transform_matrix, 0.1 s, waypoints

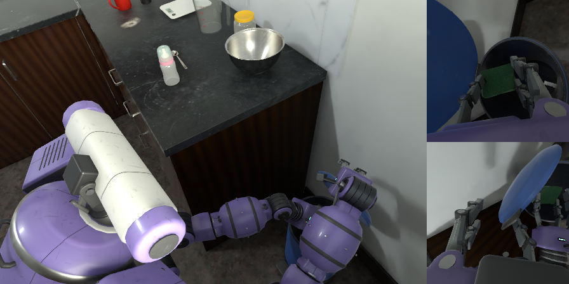R 818 -17 610, 46 50 -74, -76 -21 -62, 76. L 766 -37 393, 65 -27 -71, -75 -41 -53, 67. Camera 281 -356 1475, 23 63 -75, 87 -47 -13
right matrix: 0.464 -0.757 0.460 0.818 -0.841 -0.215 0.496 -0.017 -0.277 -0.617 -0.737 0.610; gripper: 0.076
left matrix: 0.147 -0.746 0.649 0.766 -0.874 -0.405 -0.268 -0.037 0.463 -0.528 -0.711 0.393; gripper: 0.067

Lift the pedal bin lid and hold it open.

right matrix: 0.465 -0.757 0.460 0.819 -0.841 -0.215 0.496 -0.016 -0.277 -0.617 -0.736 0.610
left matrix: 0.150 -0.750 0.644 0.768 -0.869 -0.410 -0.275 -0.038 0.471 -0.519 -0.714 0.381; gripper: 0.107
